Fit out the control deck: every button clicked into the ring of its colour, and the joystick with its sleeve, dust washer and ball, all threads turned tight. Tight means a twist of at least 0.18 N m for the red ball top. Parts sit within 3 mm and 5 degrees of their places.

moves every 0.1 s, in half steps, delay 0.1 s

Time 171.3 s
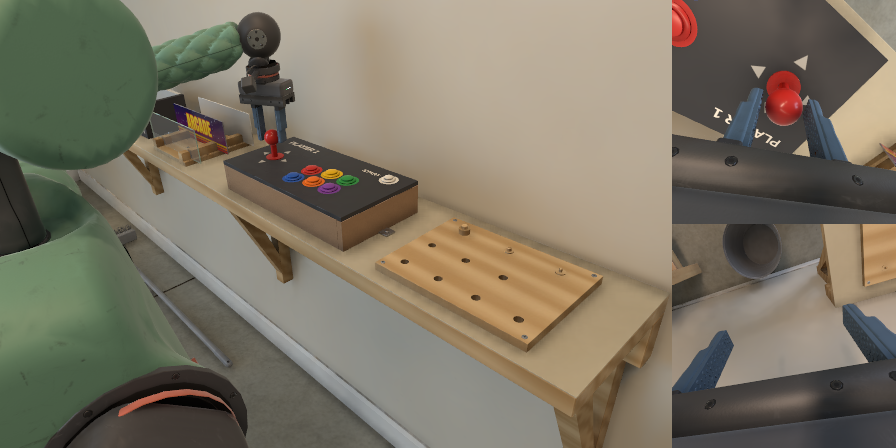C529 R605546355500600500440500580110e583521234 L457596518500600500407500536042e335569502

L500496498500394500500e508492503
L501496496502394500500
L499496496502400500500
L499498496500436500500
L500496498500476500500
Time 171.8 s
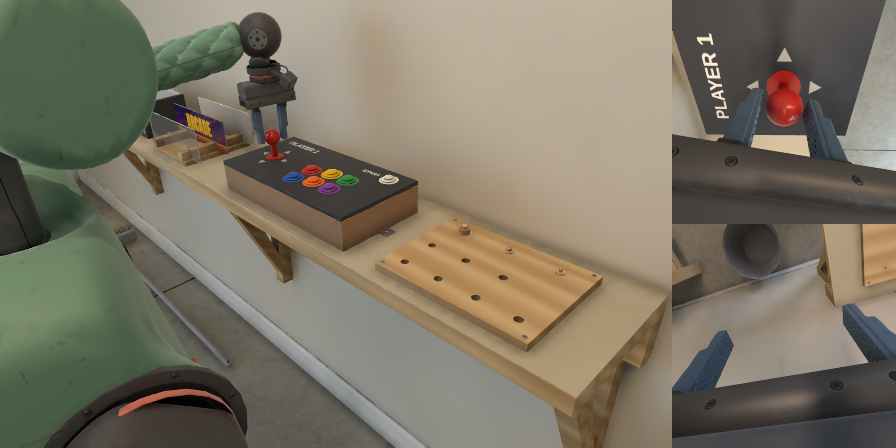C529 R605546355500600500440500580110e583521234 L457596518499600500417500445042e335569502

hold
hold
L498496498500500500492
hold
hold
hold
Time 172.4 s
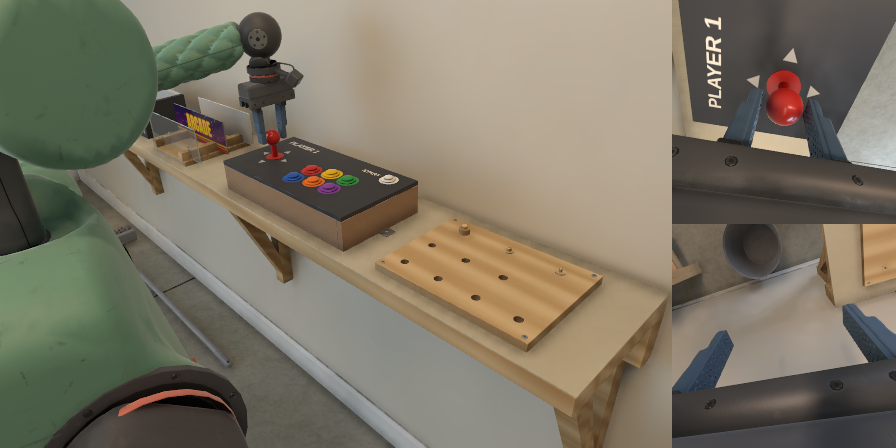C529 R605546355500600500440500580110e583521234 L457596518499600500423500436042e335569502

L501498496500500498492
hold
L501498496500508500500
L501498496500544500500
L501498496500584500492e504494503
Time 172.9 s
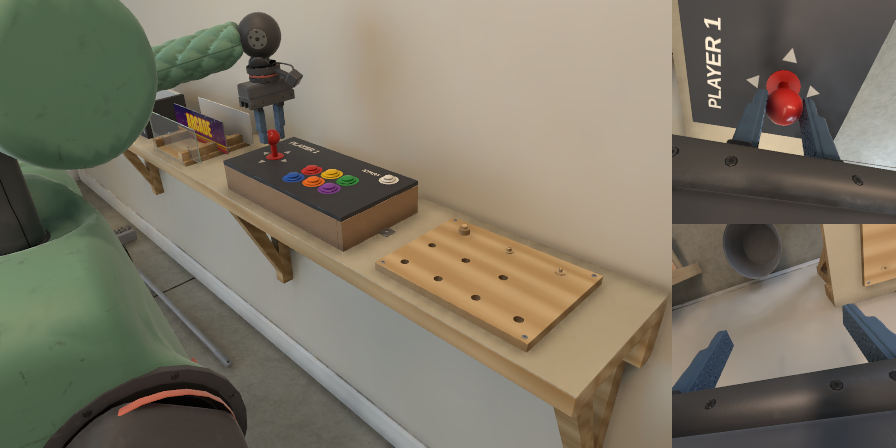C529 R604546355500600500440500580110e583521234 L457596518500600500422500437033e335569502

L501498496500604500500
L501498496500608500500
L501498496500608498500
L501498496500606498500e506490501
L501498496500608500500
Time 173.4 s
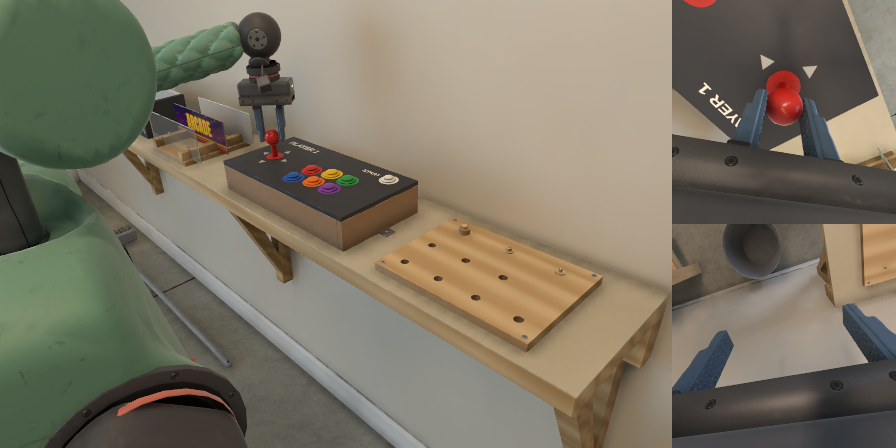C529 R605546355500600500440500580110e583521234 L457596518500600500402500521033e335569502

L501498496500608500500
L501498496498608500500
L501498496498610500500
L501498496498608500500
L501498496498610500500
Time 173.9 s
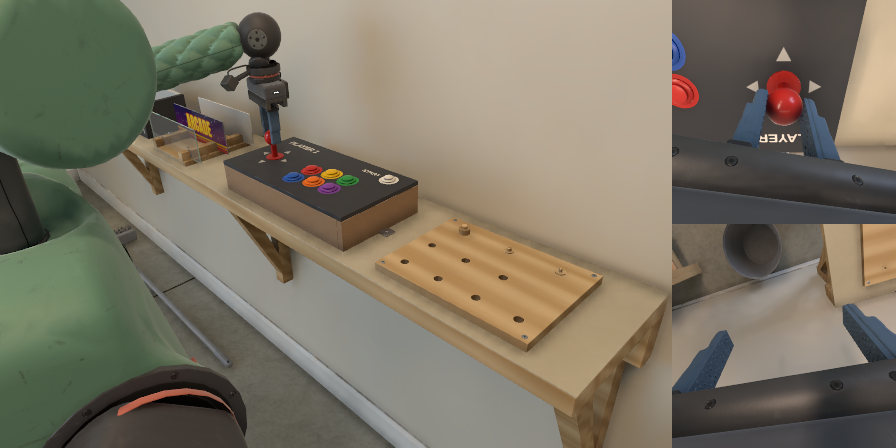C529 R605546355500600500440500580110e583521234 L457596518500600500463499593033e335569502

L501498496498608500500e508494503
L501498496498608500500
L501498496498608500500
L501498496498610500500
L501498496498610500500e510494504
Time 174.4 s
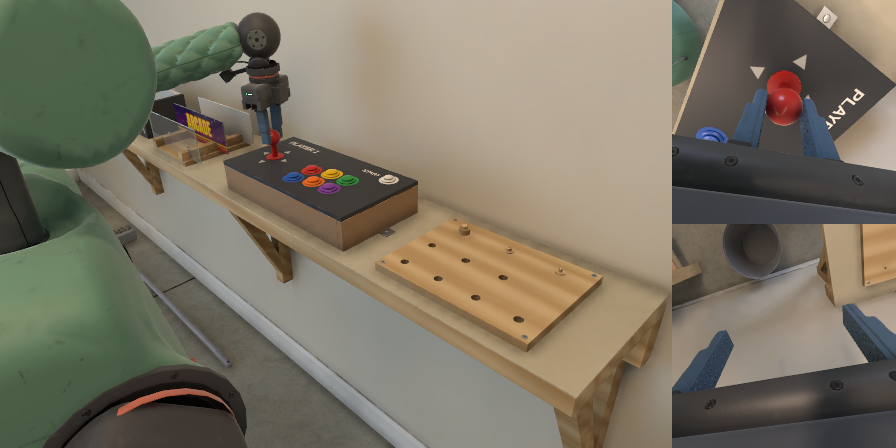C529 R604546355500600500440500580110e583521234 L457596518500600501557499582033e335570502

L501498496498610500500
L501498496500608500500
L501498496500610500500
L501498496500610500500e510492504
L501498496500608500500
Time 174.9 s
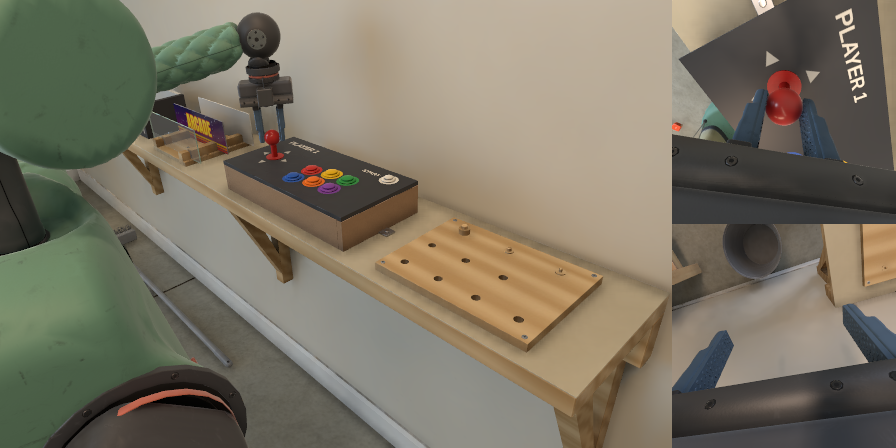C529 R605546355500600500440500580110e583521234 L457596518500600500600500496033e335570502

L501498496500610500500
L501498496500608500500
L501498496500612500500e508492503
L500498498500606500500
L500498498500570500500
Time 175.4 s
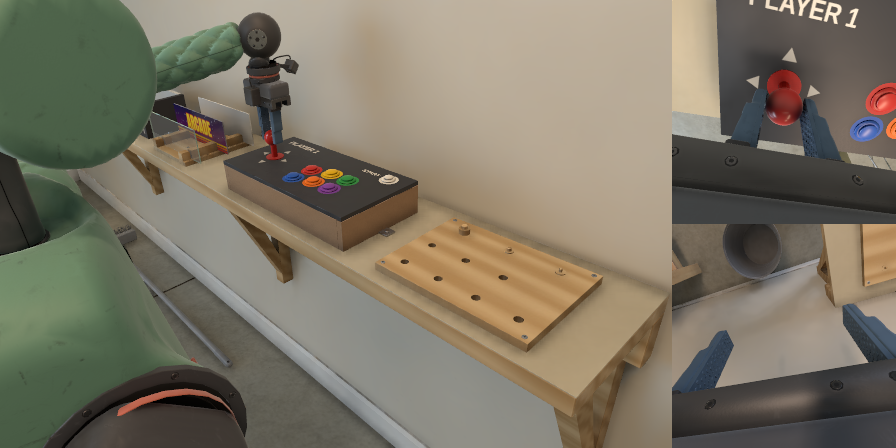C529 R605546355500600500440500580110e583521234 L457596518500600500554500416034e335570502

hold
L499498496
hold
L499498496500504498517
hold
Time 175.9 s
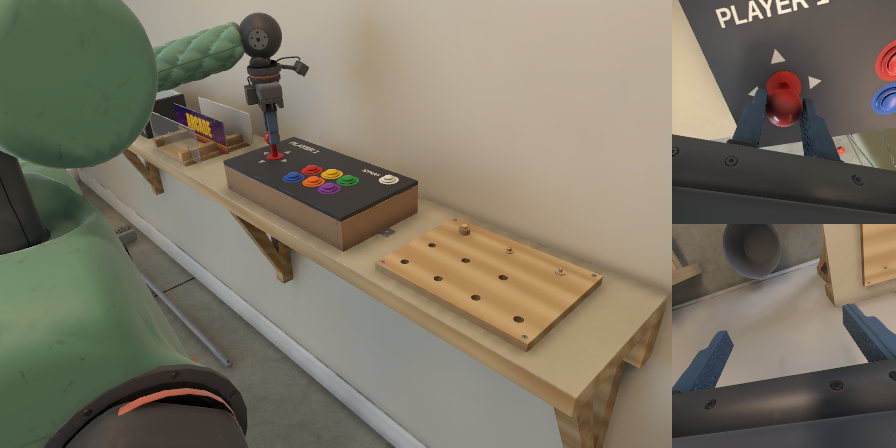C529 R605546355500600500440500580110e583521234 L457596518499600500528500404033e336569502

L499498496500504500500
hold
L500492498
L500480498
L498462498500500500520
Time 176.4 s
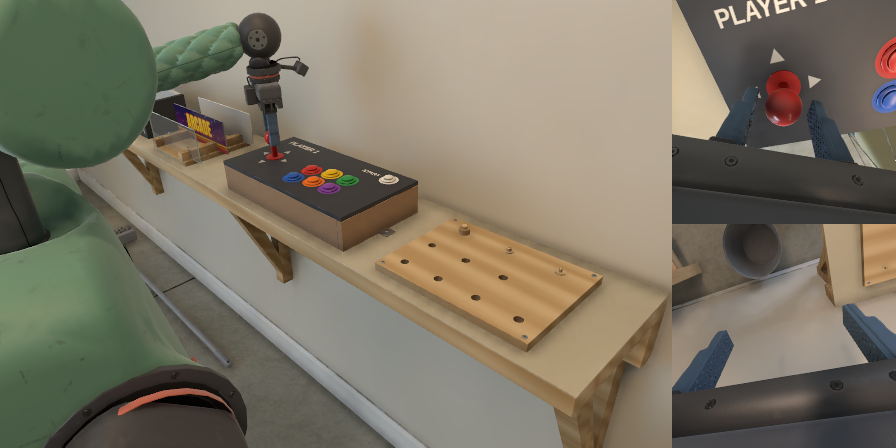C529 R605546355500600500440500580110e583521234 L457595518500600500526500403050e335570502

L497436495
L494416491
L478410478
L460418464
L446434452
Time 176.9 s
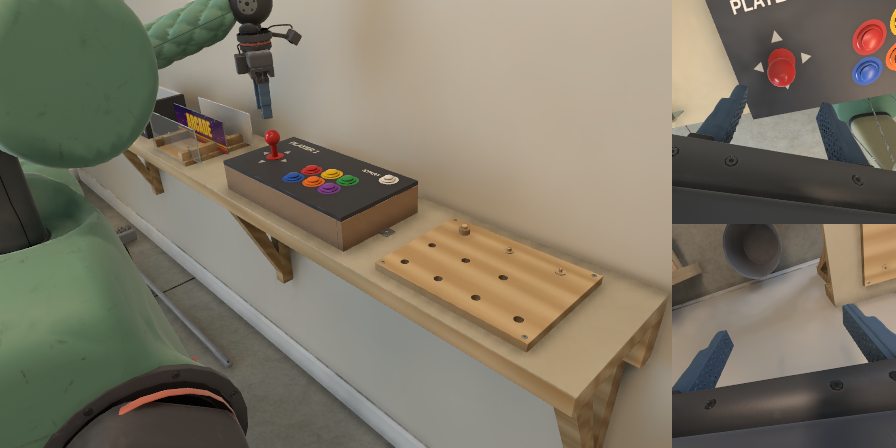C529 R605546355500600500440500580110e583521234 L454577515500600500526500403070e337566503

L442452449
L455470457
L469482470e487500492
L483488483e493494495
L494494491
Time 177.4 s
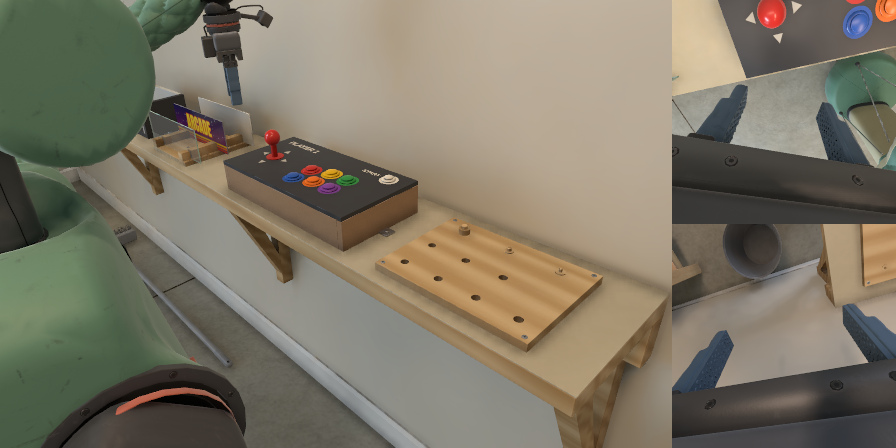C529 R605546355500600500440500580110e583521234 L442568506500600500526500403070e330569499

hold
hold
hold
hold
hold
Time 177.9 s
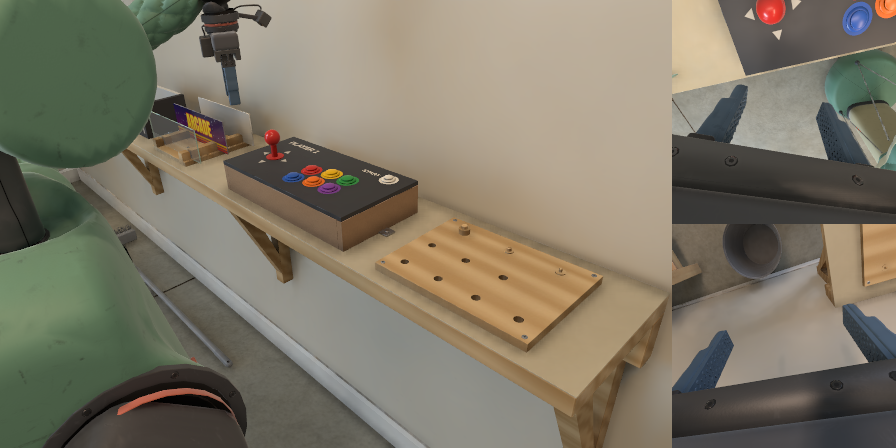C529 R605546355500600500440500580110e583521234 L442568505500600500526500403070e330569499

hold
hold
hold
hold
hold
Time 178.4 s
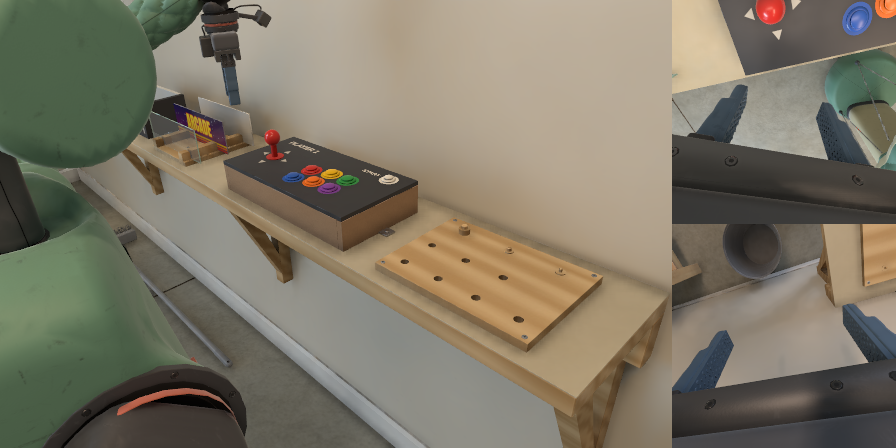C529 R605546355500600500440500580110e583521234 L442568505500600500526500403070e330569499

done
